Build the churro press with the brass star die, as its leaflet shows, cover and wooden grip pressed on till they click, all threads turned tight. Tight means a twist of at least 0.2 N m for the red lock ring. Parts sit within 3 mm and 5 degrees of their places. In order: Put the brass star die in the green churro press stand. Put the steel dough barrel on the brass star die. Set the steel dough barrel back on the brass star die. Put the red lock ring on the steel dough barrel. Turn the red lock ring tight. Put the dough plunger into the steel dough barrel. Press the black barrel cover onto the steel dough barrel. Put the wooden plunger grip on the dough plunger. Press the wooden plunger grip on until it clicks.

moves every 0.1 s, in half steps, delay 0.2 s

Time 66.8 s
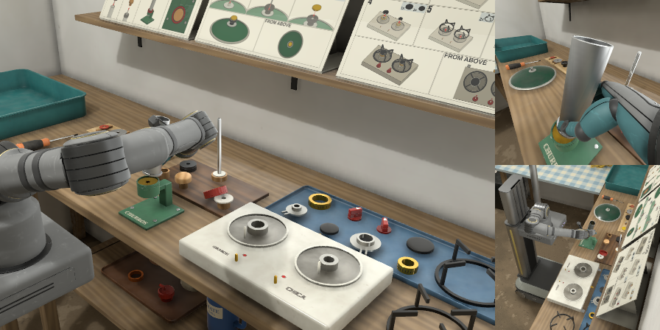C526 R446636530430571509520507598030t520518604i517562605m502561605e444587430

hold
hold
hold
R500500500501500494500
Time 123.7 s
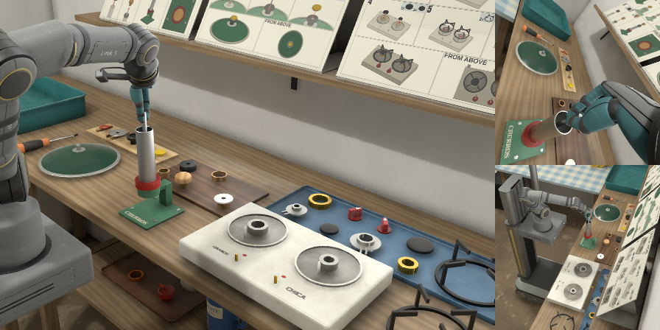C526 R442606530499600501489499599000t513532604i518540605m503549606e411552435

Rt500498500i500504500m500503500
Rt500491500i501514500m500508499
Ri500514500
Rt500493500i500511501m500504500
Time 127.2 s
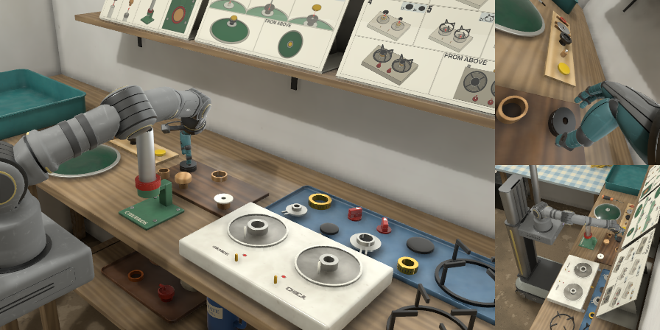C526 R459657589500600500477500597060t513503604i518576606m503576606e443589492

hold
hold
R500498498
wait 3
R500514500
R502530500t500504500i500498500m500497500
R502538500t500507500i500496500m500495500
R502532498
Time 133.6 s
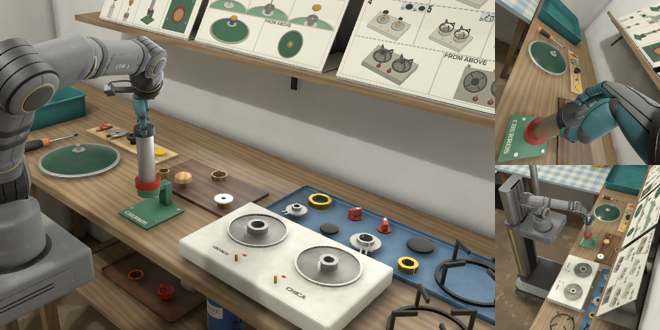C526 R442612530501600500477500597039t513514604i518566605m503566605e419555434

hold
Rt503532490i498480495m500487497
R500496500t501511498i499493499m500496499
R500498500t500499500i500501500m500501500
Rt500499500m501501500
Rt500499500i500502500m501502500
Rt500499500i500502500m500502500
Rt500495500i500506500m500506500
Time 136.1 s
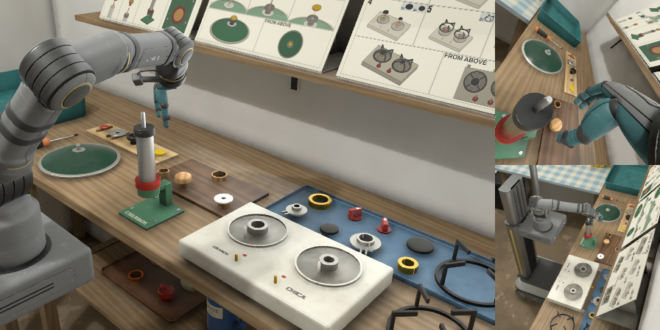C526 R454611542500600500468500595052t513508605i518572606m503573606e429558446

R530614567500478498500
R519620560500478498500
R503620551502480498500
R494614540502482500500
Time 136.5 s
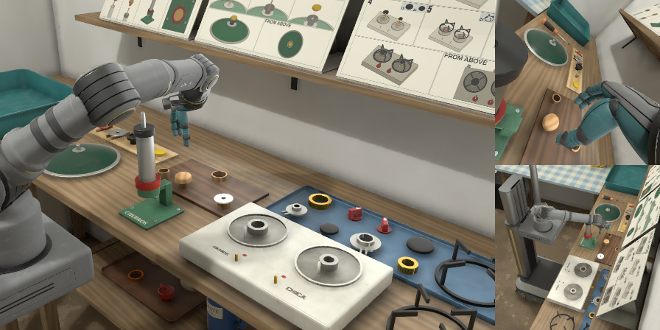C526 R461629554500600500456500590057t513505605i518574606m503574606e443570460

R487592527502486500500
R486568517
R489538509500496498500
R494516503
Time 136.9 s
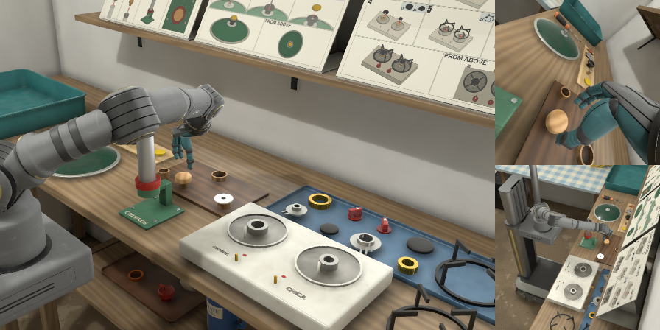C526 R460648561499600500446500584057t513504605i518574606m503574606e449582469

hold
hold
hold
hold
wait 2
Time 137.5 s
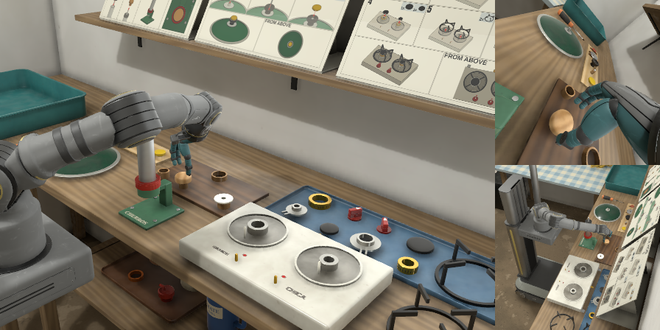C526 R459651561500600500446500584057t513504605i518574606m503574606e450584470

R500498500
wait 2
R500510498
R500522498
R500530498
R500530498t500502500i500498500m500497500
R500526500t500504500i500496500m500495500
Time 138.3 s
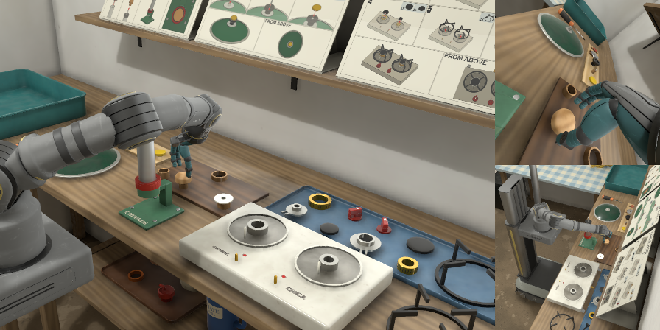C526 R459653561500600500446500584057t513504605i518574606m503574606e450585470

R500522500t500504500m500495500
Rt500504500i500496500m500495500
Rt500504500i500496500m500495500
Rt500504500i500496500m500495500
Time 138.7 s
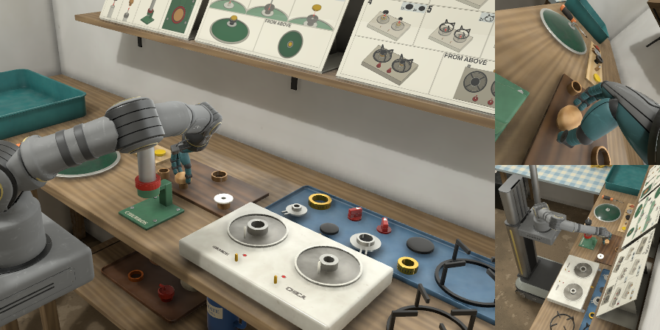C526 R459658561500600500446500584049t513508605i518570606m503569606e451587470

Rt500504500i500495500m500494500
Rt500504500i500495500m500494500
Rt500499500i500494500m500500499
Ri500494500
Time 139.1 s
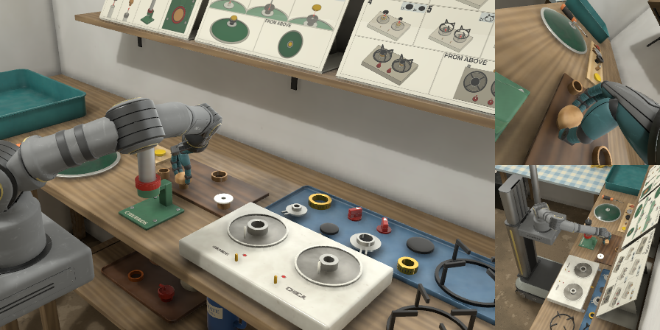C526 R459658561500600500446500584040t513511605i518565606m503564606e451588470

Rt500505499i500497499m500497499
Rt501513498i500495498m500494499
hold
Rt501513498i500494499
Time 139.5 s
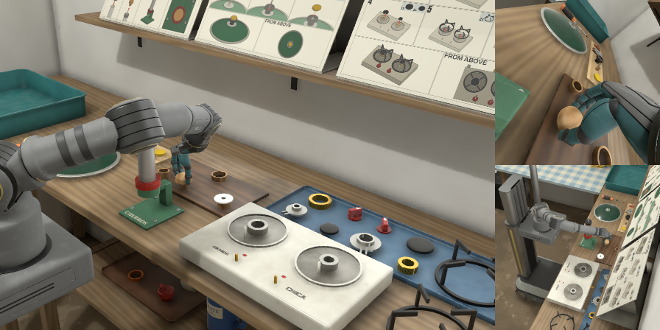C526 R459658561500600500446500584039t513511604i518562605m503563605e451588470

Ri500493499m500495499
hold
R500482500
R500462498
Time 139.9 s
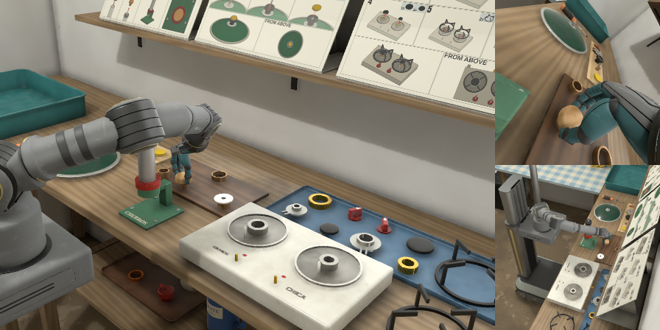C526 R459658561500600500446500584037t513512604i518562605m503563605e451588470

R498428496
R497400492e481448486
R493382485e476438482
R490372479
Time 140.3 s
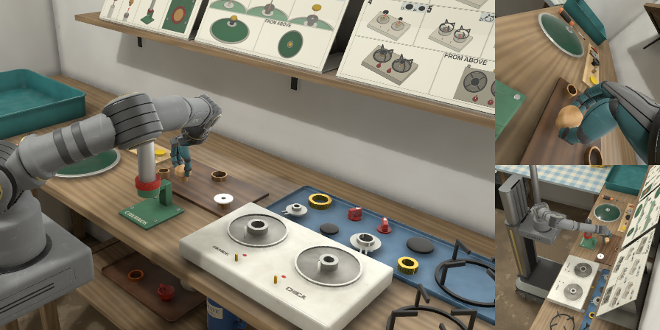C526 R459651561500600500446500584037t513512604i518562605m503563605e450585470

R484372472500504500500t500514498i499491498m501493498
R481372466500508500500t500516497i499490498
R478376458500514502500t500518497i499489498m500492498
R476378452500520502500
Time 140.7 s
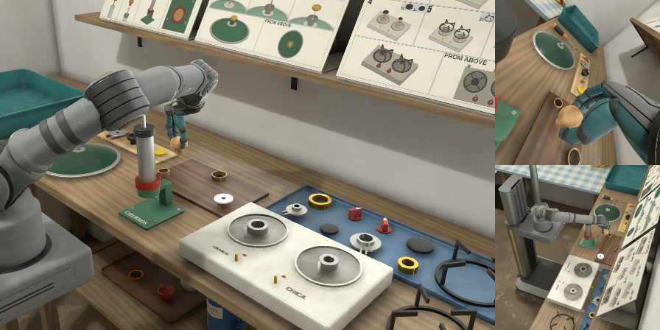C526 R457629557501600500447500585037t513512604i518562605m503562605e445574465

R471384443498526502500
R468388439498528500500t501518497
R462396430500528502500
R461404424500528502500
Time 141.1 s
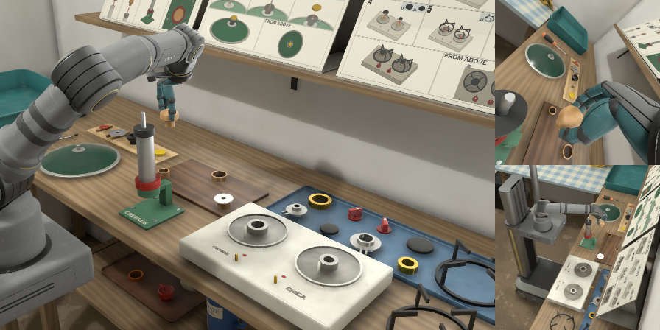C526 R453608549500600500458500591037t513512604i517561605m503562605e436562456

R459424422500524502500
R461446426498520502500
R471480445498512502500
R483506464498508502500
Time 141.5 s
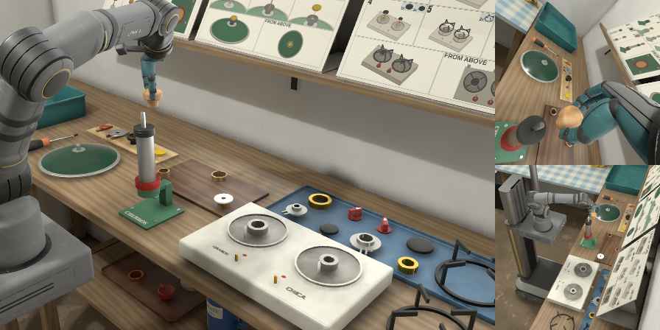C526 R445592536501600501473499596037t513512604i517561605m503562605e422553443

R494514483
R499510494t501515498i500492499m501494499
Rt500512499i500494499
hold
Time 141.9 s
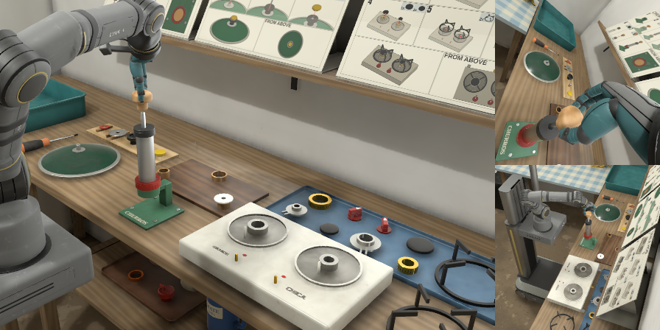C526 R442592530500600500477500597037t513512604i517561605m503562605e416553436

hold
Rt500513498
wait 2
R502500502
hold
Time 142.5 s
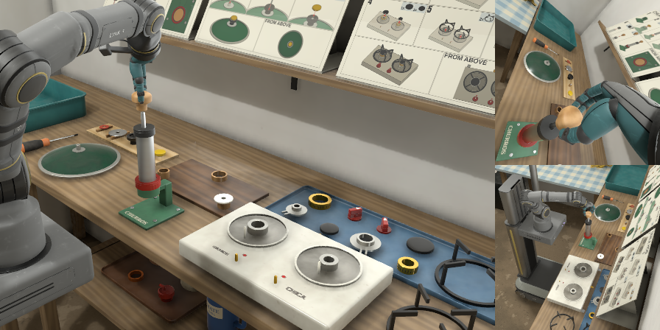C526 R442592530500600500477500597037t513512604i518562605m504562605e416553436

hold
R502500500
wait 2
R500502502502500496500
R498504502505500492500
R498508504505500488500
R498512502
R500514502
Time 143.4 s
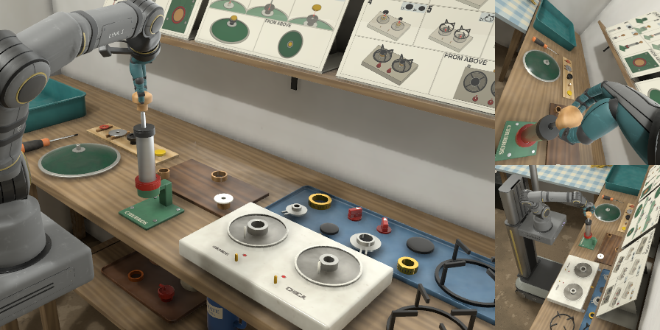C526 R442593530502600501477500597037t513512604i518562605m504562605e415553435

R500514502
R502514500
R502514500
R502514500
